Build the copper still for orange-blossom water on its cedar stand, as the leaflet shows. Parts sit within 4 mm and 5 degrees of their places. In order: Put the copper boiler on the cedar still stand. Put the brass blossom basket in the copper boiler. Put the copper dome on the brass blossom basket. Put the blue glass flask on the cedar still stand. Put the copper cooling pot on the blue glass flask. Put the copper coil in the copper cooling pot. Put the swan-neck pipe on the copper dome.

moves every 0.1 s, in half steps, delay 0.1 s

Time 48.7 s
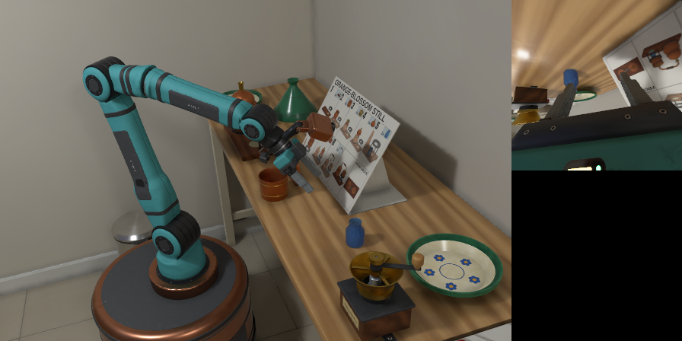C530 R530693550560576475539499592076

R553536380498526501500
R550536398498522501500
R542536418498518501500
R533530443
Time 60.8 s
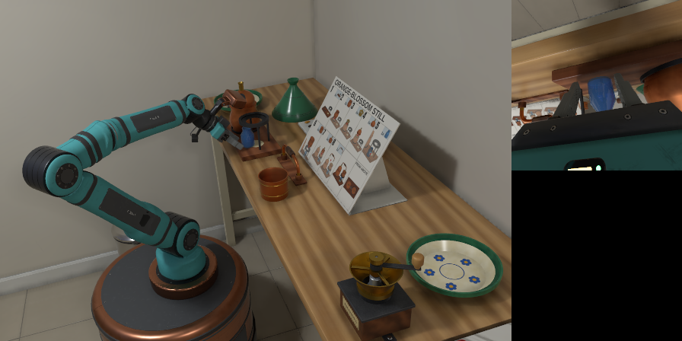C530 R468711663565573519473500596055

hold
hold
R501498502
R509498505
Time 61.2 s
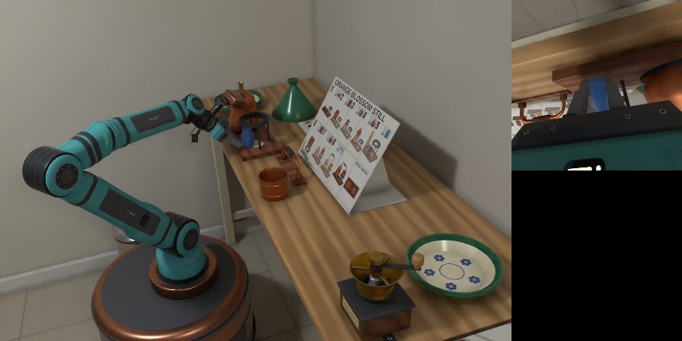C530 R468711663565573519472499596028

R517498507
R526500510
R532500511
R534500512
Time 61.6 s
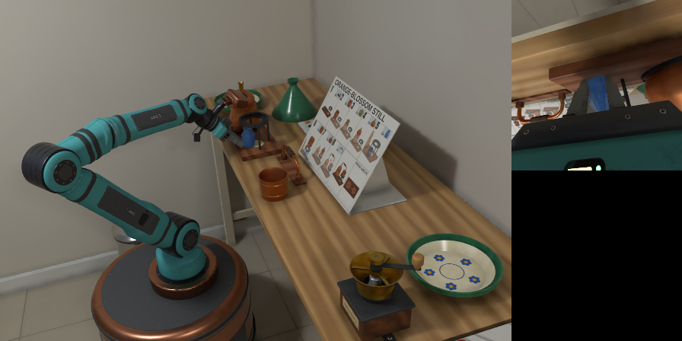C530 R472711664565573519472499596028

R532500511
R524498509
R519498507
R511498505
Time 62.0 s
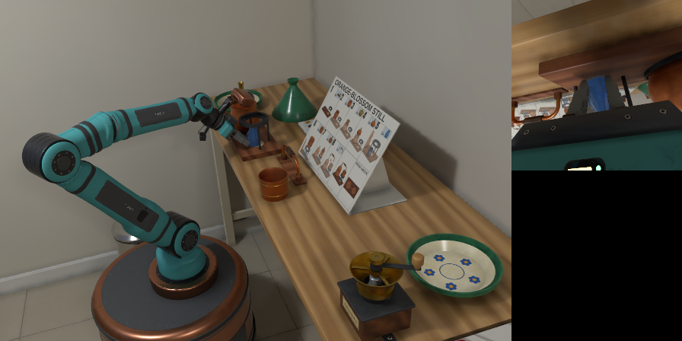C530 R476711665565573519472500596028

hold
hold
hold
R487494496
R469488493
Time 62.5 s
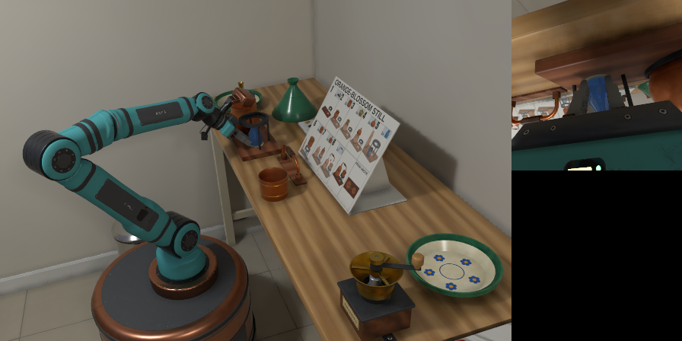C530 R477711666565573519472500596028

R449480488
R436476482499504502500
R440476469499506504500
R449476452501510504540
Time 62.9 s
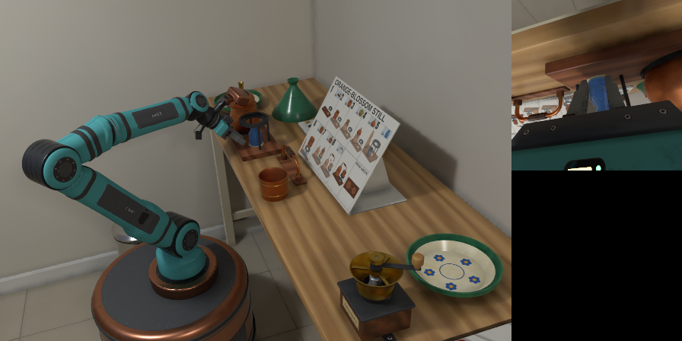C530 R469708663565573518473500596028

R464474429500512506540
R474472409500516508540
R484474404499518510540
R488478409499518510536
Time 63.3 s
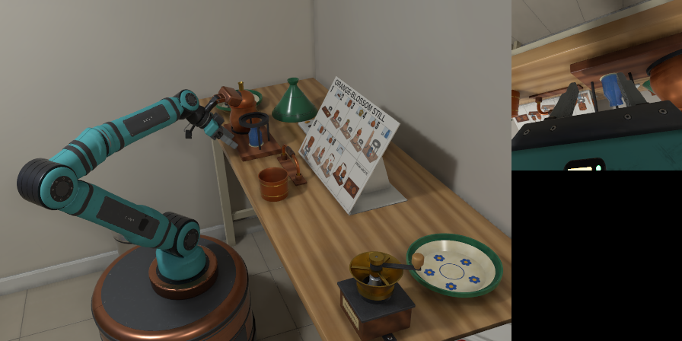C530 R464704652564576514480498598084

R496482420500516508500
R502482428498514506500
R504484433498514506500
R510484436498514506500
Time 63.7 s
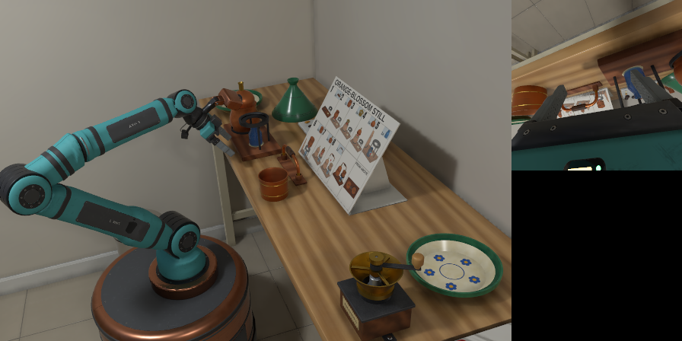C530 R463701639561579509488497599110

R513486439498514506500
R516486442498512506500
R518486443498512506500
R520486443498512506500
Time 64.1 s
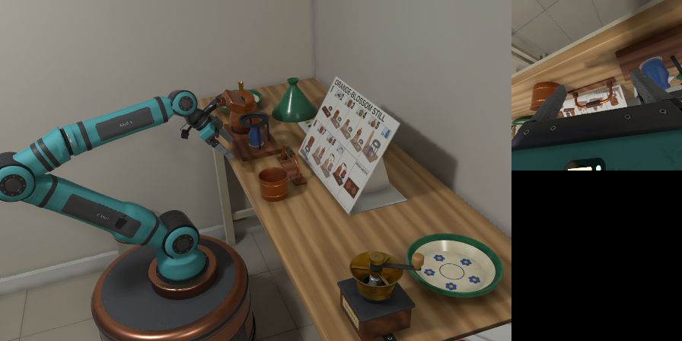C530 R464699629559581505495497600110

R525486443498514506500
R530488440498514506500
R534488439498516506500
R536486438498516506500
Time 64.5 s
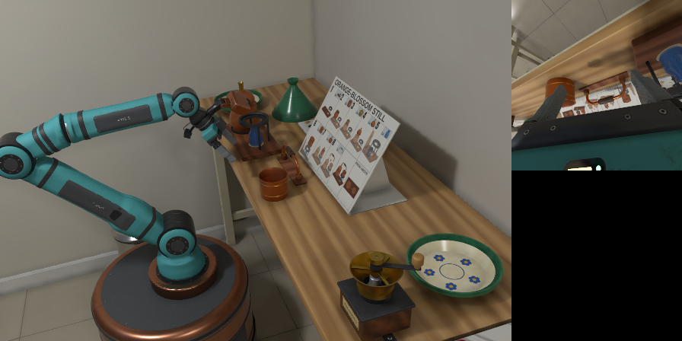C530 R468697620556583501502497600110

R543484435500516508500
R549484431500518508500
R556486428499518510500
R560486428497518510500
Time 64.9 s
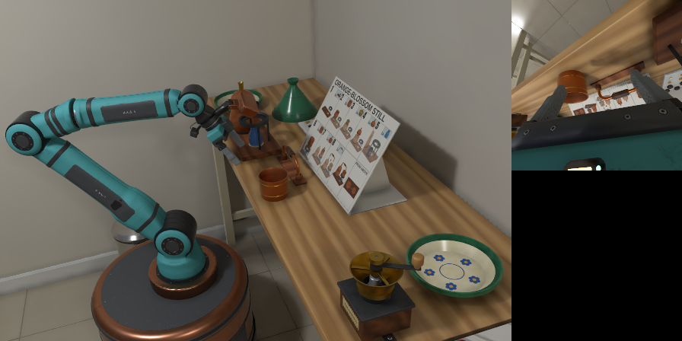C530 R474694610553585496511497599110

R568488420497520510500
R576492414497520510500
R575502417500518508500
R568512430500516508500
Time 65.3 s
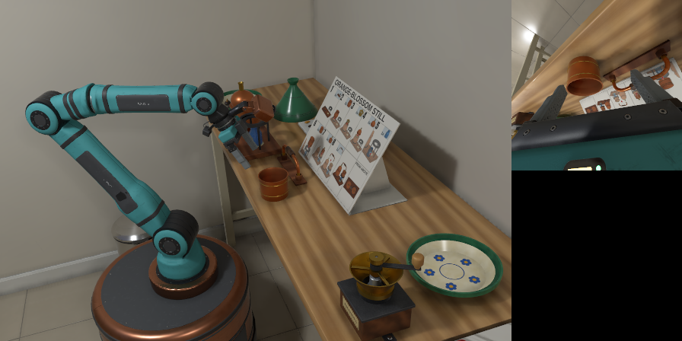C530 R485693598547588491521499598110

R552520450
R536522469499508504500
R519516483
hold
